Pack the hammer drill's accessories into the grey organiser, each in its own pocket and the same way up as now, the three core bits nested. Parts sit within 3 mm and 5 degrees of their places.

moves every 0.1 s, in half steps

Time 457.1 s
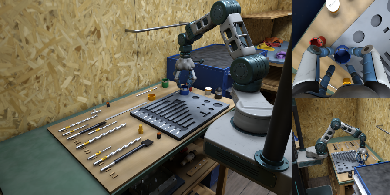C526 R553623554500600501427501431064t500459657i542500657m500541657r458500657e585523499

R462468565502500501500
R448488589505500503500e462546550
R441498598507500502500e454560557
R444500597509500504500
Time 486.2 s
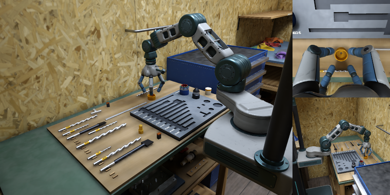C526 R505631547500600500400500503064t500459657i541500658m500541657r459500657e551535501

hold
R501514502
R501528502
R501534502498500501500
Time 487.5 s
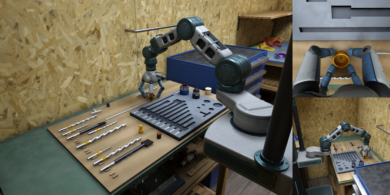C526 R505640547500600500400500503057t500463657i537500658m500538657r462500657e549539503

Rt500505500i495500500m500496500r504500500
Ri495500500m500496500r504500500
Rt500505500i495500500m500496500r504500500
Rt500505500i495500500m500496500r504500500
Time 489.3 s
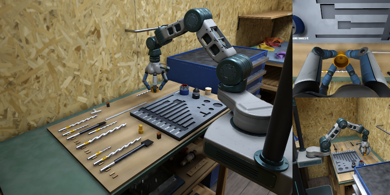C526 R512625544499600502400499503042t500470656i530500657m500532657r468500656e557530498

R597450460506500500500
R606466455506500500500
R612482454506500500500e602454448
R615490453506500500500
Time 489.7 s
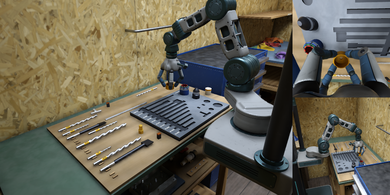C526 R534619535498600508400498503042t500470656i530500657m500532657r468500656e576518487

R615496453507500502500
R614498453509500502500
R614500453508500500500
R614500453506500500500
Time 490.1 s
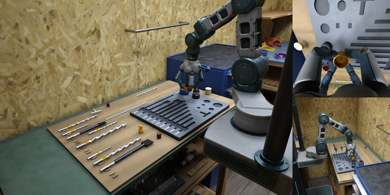C526 R559618525496599515400496503042t500470656i530500657m500532657r468500656e597511474

R612502454507500502500e598492435
R612504454507500502500e603496438
R612514454506500500500e596500444
R604524456506500500500e580500452
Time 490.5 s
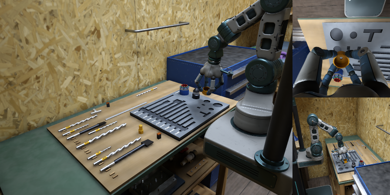C526 R579620516495598520400494502042t500470656i530500657m500532657r468500656e618510460

R583538464504500501500e550500471
R563548472502500501500e521502492
R535550484e501506510
R515540494502500499500
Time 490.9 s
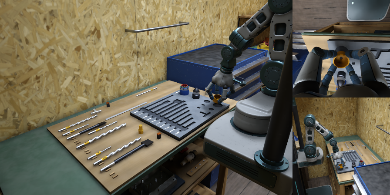C526 R593629510494597522400494502042t500470656i530500657m500532657r468500656e624511457

R506522498
hold
hold
hold
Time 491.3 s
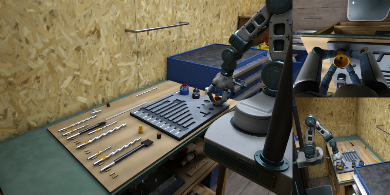C526 R594632510494597523400494502042t500470656i530500657m500532657r468500656e623512459

R502506499
R503512497
R501514498
R500512500e497506505
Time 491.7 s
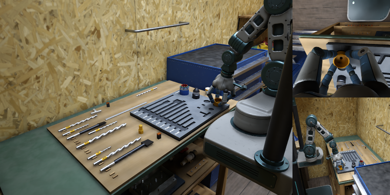C526 R594634510494597523400494502042t500470656i530500657m500532657r468500656e622512460

R501508498494500500500
R501502496489500499500
R499502502480500495500
R498506507473500493500e486514539
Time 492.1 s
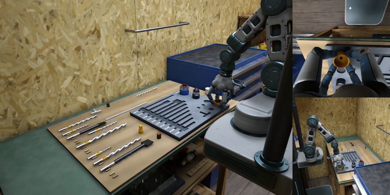C526 R594635509496599515400495502042t500470656i530500657m500532657r468500656e621513463

R498508509473500493500
R500506506478500496500
hold
R499502502
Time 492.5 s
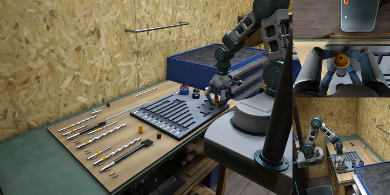C526 R594636511499600500400499503042t500470657i530500657m500532657r468500656e618516471

R500500500500500500500
Rm499478491
hold
hold
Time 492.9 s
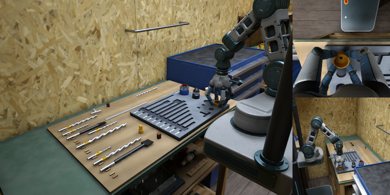C526 R594636511500600499400500503042t500470657i530500657m500531657r468500656e618516471

Rt500510497i483500493m499484494r517500494
Rt500503499i494500498m500494498r506500498
Rt500499500i501500500m500501500r499500500
Rt500497500i503500500m500503500r497500500
Rt500496500i505500500m500505500r495500500
hold
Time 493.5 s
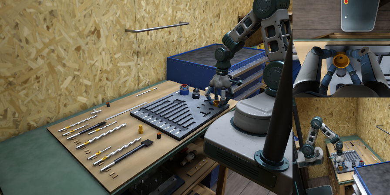C526 R594636511499600500400499503049t500467657i533500657m500535657r465500657e618516471

Rt500497500i504500500m500502500r498500500
Rt500497500i503500500m500501500
R500498500
R500490500i502500500r499500500
R500480500m500501500
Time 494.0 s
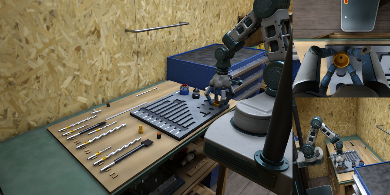C526 R594636511499600500400499503055t500463657i537500657m500537657r463500657e618516470

R500472500t500499500
R500472500
R500482500
hold
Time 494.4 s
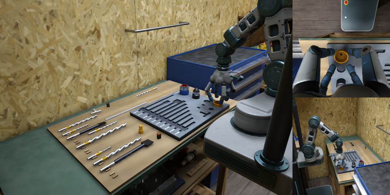C526 R594630511499600500400499503057t500462657i538500657m500538657r462500657e620514467

hold
R500500500
hold
R494494500500498500500t500511500i488500500m500489500r511500500
R481486499500496500500
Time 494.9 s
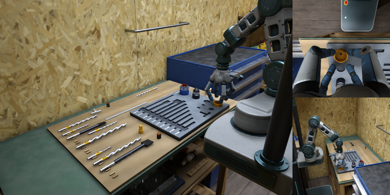C526 R593629511499600500400499502048t500467657i533500658m500534657r466500657e620514467

R459486501500490500500t500511500i488500500m500489500r511500500
R432492501500484500500t500510500i493500500m500489500r511500500
R407498502500474500500t500503499i494500498m500495499r505500499
R388498503500466500500t500503500i495500500m500497500r503500500
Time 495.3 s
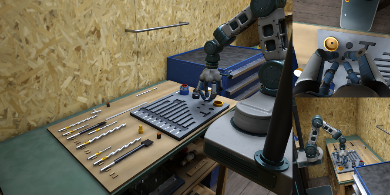C526 R577628511500600500401500487027t500477657i523500657m500523657r477500657e614514470

R380500501500458500500t500502499i496500498m500497499r503500499
R375500500500452500500t500508497i489500495m500489495r511500495
R373500501500448500500t500501499i498500499m500498499r502500499e427522527
R373500501501444502500t500504499i491500497m500492497r508500497
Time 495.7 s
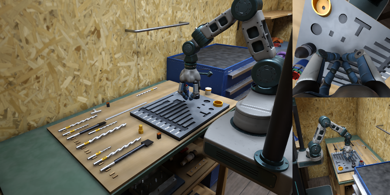C526 R554628511500600499409500458016t500482655i516500654m500516654r483500654e598518476

R375500500501442502500t500497502i503500502m500503502r497500502
R374500503501442502500t500504499i495500498m500494498r506500498
R374500503502442501500t500496502i506500503m500506503r494500503
R375500500502444501500t500502499i497500499m500497499r502500499
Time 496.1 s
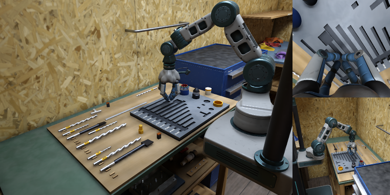C526 R527628512500600499435500424014t500482656i515500654m500515654r485500654e580524482

R375500500501444502500t500496502i506500503m500506503r494500503
R374500503501446502500t500502499i498500499m500498499r502500499
R376500502501450502500t500505498i494500497m500493497r507500497
R375500500502454501500t500507497i491500496m500490496r510500496
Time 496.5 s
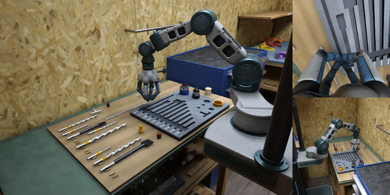C526 R498628512500600499474499403011t500484655i514500654m500514654r486500654e560531485

R384502500502462501500t500504498m500493497r507500497
R398502500501470502500t500495503i508500504m500508504r492500504e423548505
R421502502501478502500m500509504
R445504503502486501500
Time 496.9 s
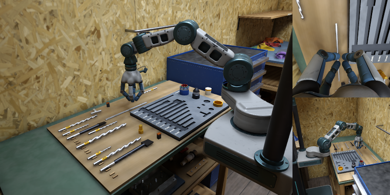C526 R478628512500600499495499400018t500481657i518500656m500518656r482500656e543541487

R467506501502494501500
R485504500501498502500
hold
R502500501500500500500
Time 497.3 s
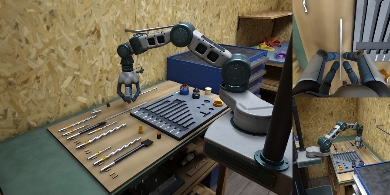C526 R475629512500600500497500400021t500480657i520500657m500520657r480500657e539543487

hold
R500500500
R498500499
R489506491
R481518485500502500500
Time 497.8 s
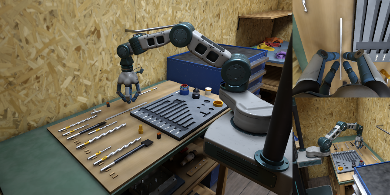C526 R474629512500600500497500400021t500480657i520500657m500520657r480500657e538544486

R481532485
R487542489500502500500
R493540496
R498534499
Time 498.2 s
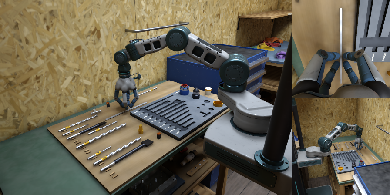C526 R471637509501600500495500400021t500480657i520500657m500520657r480500657e534547486

R500526500
R502520499
R500510500
hold
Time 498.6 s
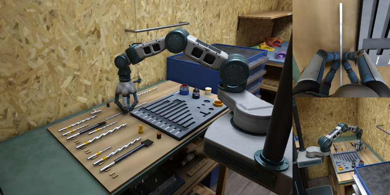C526 R471641509500600500495500400021t500480657i520500657m500520657r480500657e533549486

R500500500
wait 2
Rt500505500i496500500m500496500r504500500
hold
Rt500505500i495500500m500495500r505500500
Rt500505500i495500500m500495500r505500500
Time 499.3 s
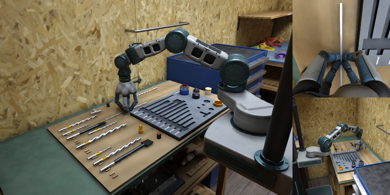C526 R471641509500600500495500400013t500485658i516500657m500517657r483500657e533549486

Rt500505500i495500500m500495500r505500500
Rt500500499i495500500m500495500r505500500
Rt500499499i501500500m500501500r505500500
Rt500507497i492500496m500492496r507500496
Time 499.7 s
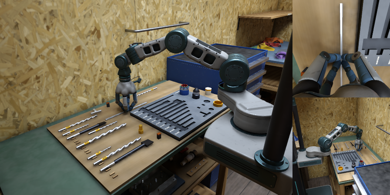C526 R471641509500600500495500400009t500486657i513500658m500513658r487500658e533549486

hold
Ri492500496
Rr506500497
Rt500505497i493500496m500493496r507500496
R500494500t500506496i491500495m500491495r509500495
R500480500t500507497i490500495m500490495r510500495
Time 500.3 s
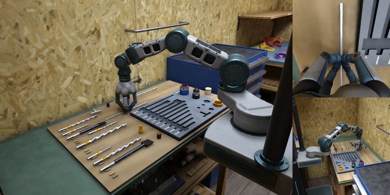C526 R471641509500600500495500400003t500489657i511500657m500511657r489500657e533549486

R512460505t500508496i489500494m500489494r511500494
R532446512t500509496i487500493m500488493r512500493
R560448522502500499500t500509495i486500492m500486492r513500492
R588460533t500510495i485500492m500485492r514500492e576460510
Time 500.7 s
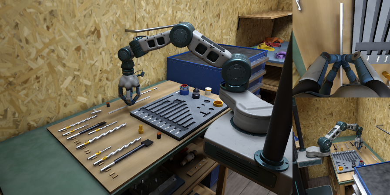C526 R475633511500600500495500400003t500489657i511500657m500511657r489500657e540542486

R609478540501498498500t500511494i484500491m500484491r515500491
R616490542501498496500t500512494i483500490m500483490r517500490
R608498538503498495500t500512493i482500489m500482489r518500489
R595502533t500513492i481500488m500481488r519500488
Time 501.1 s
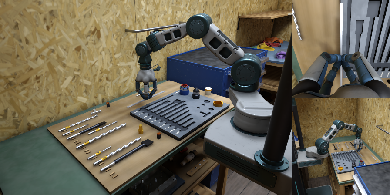C526 R501629520502600502497502400003t500490657i511500657m500511657r489500656e558534488

R574508527t500514492i480500488m500480488r520500488
R549518519i479500487m500479487r521500487
R526520509t500515491i478500486m500478486r522500486
R509510502501500498500t500516491i477500485m500477485r523500485
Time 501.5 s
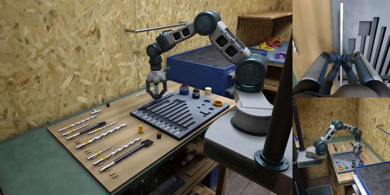C526 R512632524502600502497503400002t500490657i511500657m500511656r489500656e565533489

Rt500517490i476500484m500476484r524500484
Ri475500483m500475483r525500483
Rt500518489i474500482m500474482r526500482
R501500502t500519488i473500481m500473481r527500481
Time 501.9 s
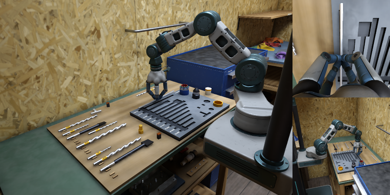C526 R512632524503600503497503400002t500490657i511500657m500511656r489500656e564533489

R500508500500498500500i472500480m500472480r528500480
R498516501t500520487i471500479m500471479r529500479
R500518500500498500500
R500514500
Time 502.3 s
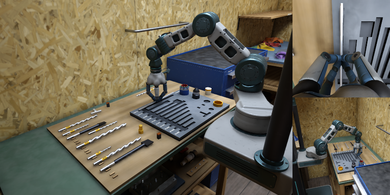C526 R512635524503600503498503400002t500490657i511500657m500511656r489500656e563534490

R499508498
R495502497
R495500497
R499500498498500501500
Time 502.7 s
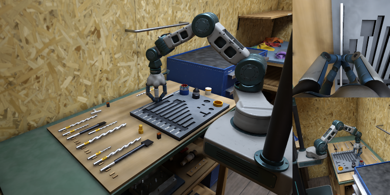C526 R512636524503600503498503400002t500490657i511500657m500511656r489500656e563534490

hold
hold
hold
Rt500517489i474500482m500474482r525500482
Rt500507495i487500491m500487491r512500491
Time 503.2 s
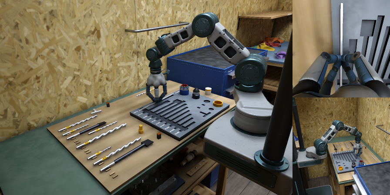C526 R512636524503600502498502400002t500490656i511500657m500511656r489500656e563534490

Rt500494500i503500499m500504499r496500499
Rt500490501i510500501m500510501r490500501
Rt500489502i511500502m500511502r489500502
Rt500493501i508500502m500508502
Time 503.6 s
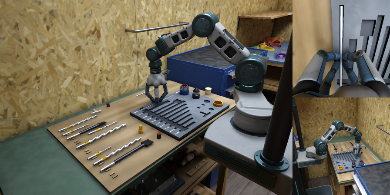C526 R512636524503600502498502400021t500480657i519500657m500519657r480500657e563534490

Rt500498501i503500501m500503501r497500501
hold
Rt500501500r501500500
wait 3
R499492502
R498478507
R493474527501500502500
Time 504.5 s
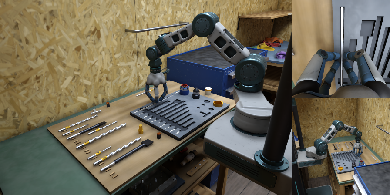C526 R512634524503600502498502400022t500480657i521500658m500521658r479500657e563534490

R484480554e491522526
R474490584501502502500
R470498606499502502500
R466502616499502504500
